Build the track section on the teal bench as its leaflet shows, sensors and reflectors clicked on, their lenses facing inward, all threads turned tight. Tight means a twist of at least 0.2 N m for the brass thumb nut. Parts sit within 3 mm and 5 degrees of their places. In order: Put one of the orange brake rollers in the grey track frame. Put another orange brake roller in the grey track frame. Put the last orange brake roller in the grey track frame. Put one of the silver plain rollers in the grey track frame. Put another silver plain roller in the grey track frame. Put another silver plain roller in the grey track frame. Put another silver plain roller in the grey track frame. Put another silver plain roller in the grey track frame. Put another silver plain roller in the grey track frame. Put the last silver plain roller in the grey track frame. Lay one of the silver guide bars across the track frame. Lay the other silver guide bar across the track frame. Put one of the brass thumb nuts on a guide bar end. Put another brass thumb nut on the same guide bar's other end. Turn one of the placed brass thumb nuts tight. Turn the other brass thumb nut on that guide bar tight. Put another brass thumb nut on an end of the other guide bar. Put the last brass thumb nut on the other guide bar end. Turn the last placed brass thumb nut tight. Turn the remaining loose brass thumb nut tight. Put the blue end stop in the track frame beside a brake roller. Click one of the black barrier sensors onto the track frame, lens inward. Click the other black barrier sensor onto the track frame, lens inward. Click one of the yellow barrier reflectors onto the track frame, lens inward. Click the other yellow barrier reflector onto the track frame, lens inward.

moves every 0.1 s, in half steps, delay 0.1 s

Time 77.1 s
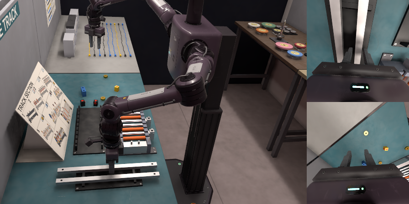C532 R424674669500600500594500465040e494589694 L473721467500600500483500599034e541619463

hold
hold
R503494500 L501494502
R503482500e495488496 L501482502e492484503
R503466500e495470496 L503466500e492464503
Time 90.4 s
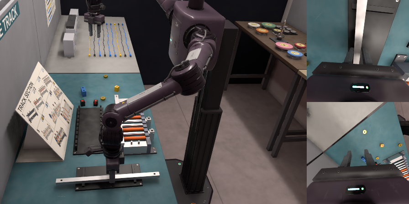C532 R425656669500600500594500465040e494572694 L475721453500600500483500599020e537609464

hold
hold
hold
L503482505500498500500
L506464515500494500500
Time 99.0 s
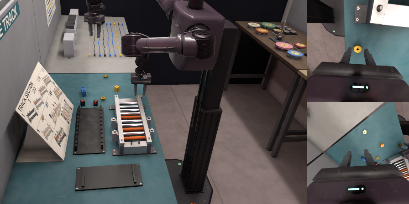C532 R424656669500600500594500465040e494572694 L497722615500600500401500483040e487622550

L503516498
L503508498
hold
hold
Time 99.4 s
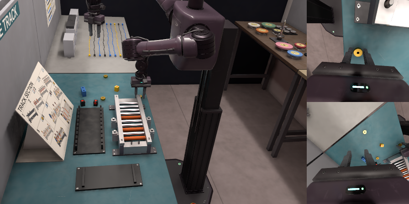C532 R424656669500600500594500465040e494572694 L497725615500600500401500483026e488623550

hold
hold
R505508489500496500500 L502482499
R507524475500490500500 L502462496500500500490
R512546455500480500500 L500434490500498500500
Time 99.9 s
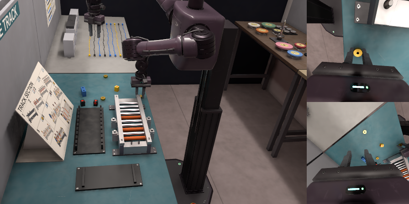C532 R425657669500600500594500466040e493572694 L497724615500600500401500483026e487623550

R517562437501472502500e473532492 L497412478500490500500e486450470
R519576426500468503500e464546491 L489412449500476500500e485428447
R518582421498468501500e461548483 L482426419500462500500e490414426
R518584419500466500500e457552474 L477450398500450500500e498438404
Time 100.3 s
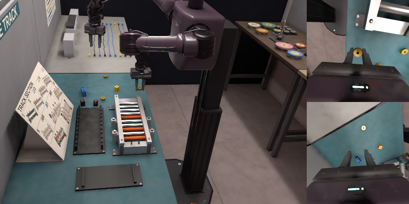C532 R428673654500600500599500488040e486581692 L495705608500600500405500470025e484607537

R518584419500464500500e456556470 L475474385500444497500e508474387
R520584420498466501500e456556462 L475484381500444497500e522490382
R520584420498466501500e459546453 L473488382500444500500e530492383
R521584422498466501500e459540441 L473488382498442501500e543492387
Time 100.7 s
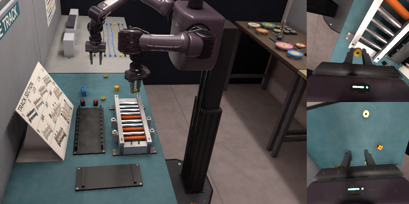C532 R431693636500600500599500514040e477592683 L489699583500600501425501434025e489602511

R519582423498466501500e460540433 L474488384497442500500e550492394
R516582432500470500500 L474488384500444500500e558492402
R514578446500476500500 L473488382500444500500
R510560469500486503500 L473486382500442500500
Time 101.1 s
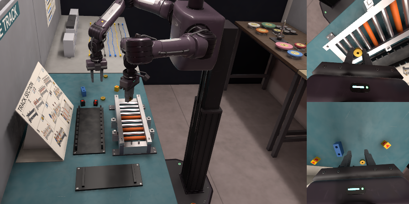C532 R434712621501600500593499537040e469601670 L482697557500600500461500408025e502601488

R506538488 L473486385500442500500
R502516499 L474486386497444500500
L474486386497444500500e563494453
L473488392498446501500e557494462
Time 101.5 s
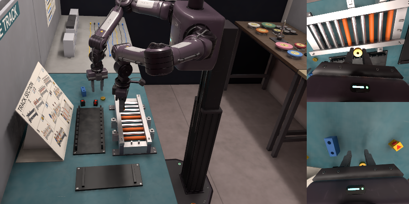C532 R435719618500600500591500541040e469604668 L476695534500600500499500400025e514601476

L475490402500452500500e545500473
L484492428500464500500e528500485
L492494457498478501500
L497496482498490501500
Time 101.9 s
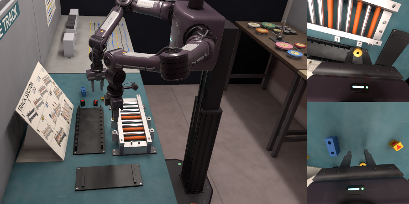C532 R435719617499600500591501541040e469604668 L471693513500600501534501406025e526600469

hold
hold
hold
hold
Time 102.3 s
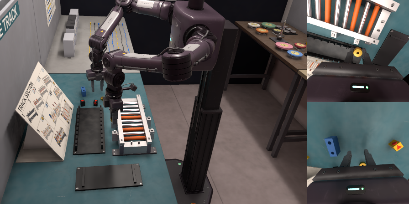C532 R435719618499600500591501541040e469604668 L470692510500600500538500408025e527600468

hold
R502500503 L502498503
R501500504 L501496504
hold
R502498503
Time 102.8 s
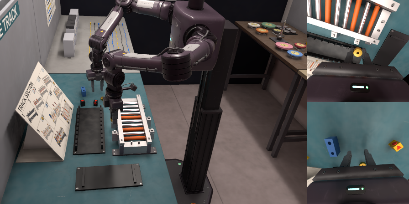C532 R435719618499600500591501541040e469604668 L470692510500600500538500407025e527600469

hold
hold
B498504500
B492515500
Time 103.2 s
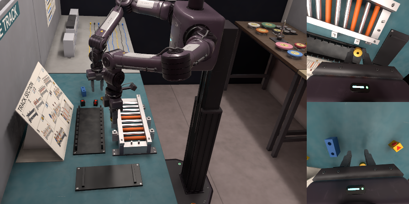C532 R435719618499600500591500541040e469604668 L470692510500600500538500408025e527600468

R504498499500498500500 B485527500
B482533501
L512500489 B484529501
B490517501
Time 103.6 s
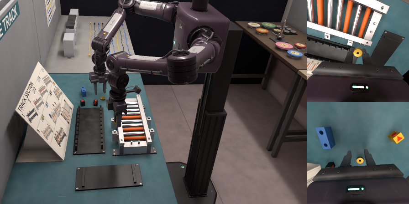C532 R442719610500600500591500542040e476604659 L477692502500600500538500407025e534600459

hold
hold
hold
hold
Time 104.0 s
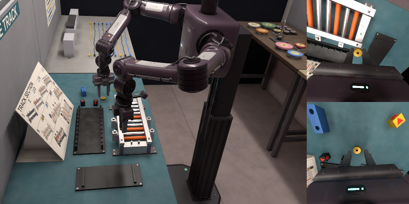C532 R444719606500600500591500542040e479605656 L480692499500600500538500408025e535600457

hold
hold
hold
hold
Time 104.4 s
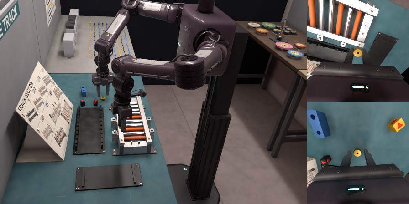C532 R445719605499600500591501542040e479604656 L481692498500600500538500408025e537600456

hold
R500502503
R504504495 L502504499
R505510489 L502512496
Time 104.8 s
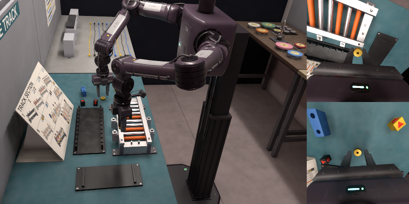C532 R445719605500600500591500542040e479605655 L480693498500600500538500408025e537600456

R503518490500502500500 L502514496
R502524496500502500478 L502512499
R501522502 L501508502
R501516504
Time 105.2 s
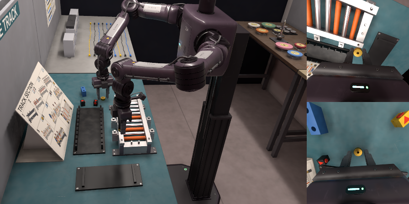C532 R445723603500600500591500541040e478607653 L480695497500600500538500408025e536601456

R502506503 L502498503
hold
hold
hold
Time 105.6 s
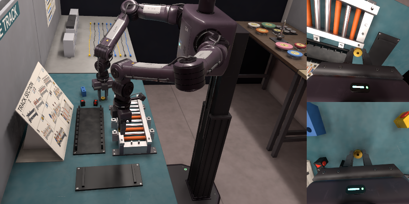C532 R445725603500600500591500541026e478609652 L480696497500600500538500408025e536601456

hold
R501500502
R501498502500498500500 L501502502
R504494499500486500500 L503518500
R508490497500470500500e500504500 L506532498499500498500
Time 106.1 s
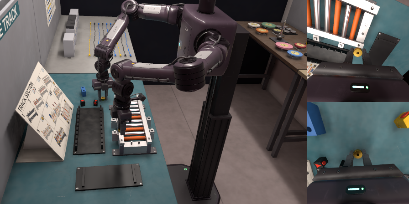C532 R445725603500600500590500543026e478609652 L480697497500600500538500408025e536602456

R511482492500444500500 L506534498
R517474490500420500500e498484497 L503528500
R520468486500404500500e498480497 L503522500
R520466486500398500500e499480498 L503518500
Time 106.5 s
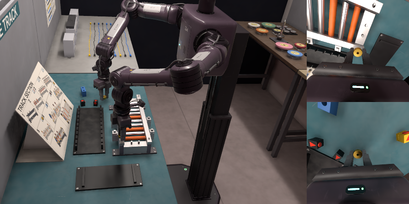C532 R448720601500600500551500586026e478605653 L481705497501600500538500408025e534605457

R520466486500396500500e499478496
R520466486500396500500
R520468486500396500500e500476493
R520466483499396498500
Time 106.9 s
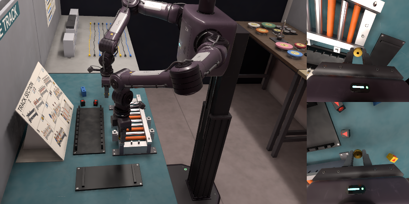C532 R452713597500600500474500597026e478600652 L481706497501600500538500408025e534605457

R521466485499394498500e500478490
R520466486500394500500e501476492
R520468486500396500500
R520468486500396500500e502474489
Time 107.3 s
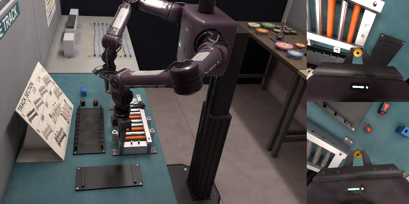C532 R456706594500600500412500548026e479593651 L481706497501600500538500408025e534605457

R521466485500396500500e503480493
R521466485500396500500e504472488
R520468486500394500500e506462484
R520468486500394500500e505474489
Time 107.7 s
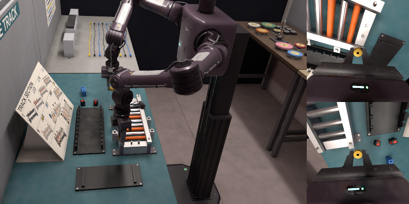C532 R460699590500600500405500470026e480586649 L481706497501600500538500408025e534605457

R521466485500396500500e505478489
R520468486499398498500
R516478488500410500500
R516492491500428500500
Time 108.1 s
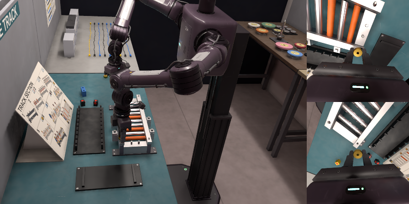C532 R464693587500600500452500413026e482580646 L481706497501600500538500408025e534605457

R511510495500456500500
R504522499500482500500
R501518502500494500500
R501506502
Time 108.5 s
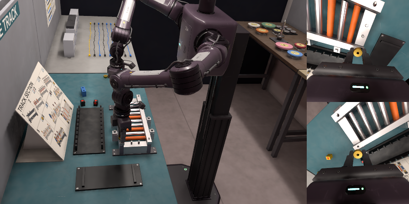C532 R465696586500600500471500404026e481580644 L481706497501600500538500408025e534605457

hold
hold
R501500502
hold
hold
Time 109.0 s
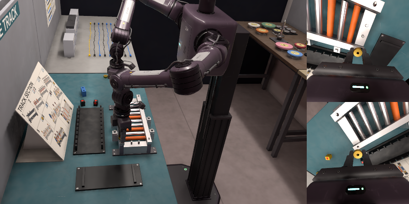C532 R465696586500600500471500404026e481581644 L481706497501600500538500408025e534605457

hold
R504516499
R503534498
R502536499
R503528500
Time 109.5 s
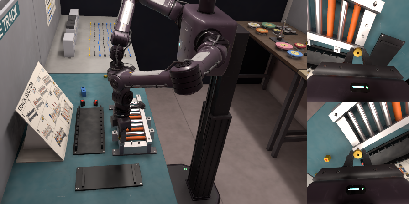C532 R465701585500600500471500404026e479584642 L481706497501600500538500408025e534605457

R503522500
R504518502
R502508503
hold
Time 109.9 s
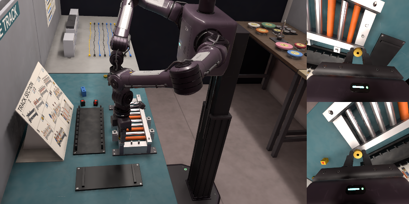C532 R465706585500600500471500404026e479587641 L481706497501600500538500408025e534605457

hold
R503500500500550500500 L501500502498548501500
R503500500500600500500 L501500502498598501500e491486504
R503500500500616500500 L501500502500616500500
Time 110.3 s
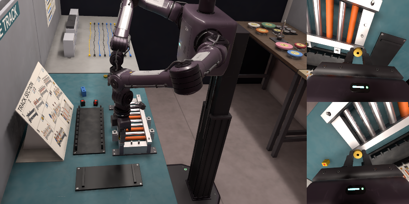C532 R465706586500600500447500415026e478590643 L481706497500600500514500401025e534604457

R503500500498618501500 L503500500500618500500
R503500500498618501500 L503500500500618500500e490486507
R503500500499618498500e499532513 L503500500500618500500
R503500500497616500500 L501500502500618500500e490500507
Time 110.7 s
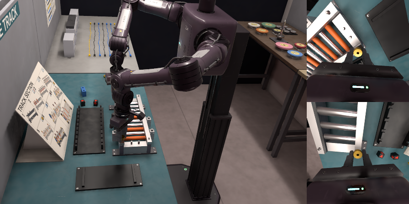C532 R466706586500600500401500488026e477597647 L481706497500600500431500427025e533601458

R503500500498616501500 L501500502499618498500
R503500500500618500500 L501500502500618500500
R503500500500618500500 L501500502500618500500e493504505
R503500500500616500500 L501500502500616500500
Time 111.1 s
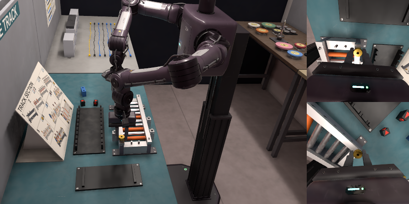C532 R466706586500600500421500562026e478602650 L481706497500600500400500498025e533600458

R503500500500616500500e499526506 L501500502500616500500e497504500
R501500502499618498500 L501500502500618500500
R501500502499618498500 L501500502500618500500
R501500502500618500500 L501500502500618500500e493508505
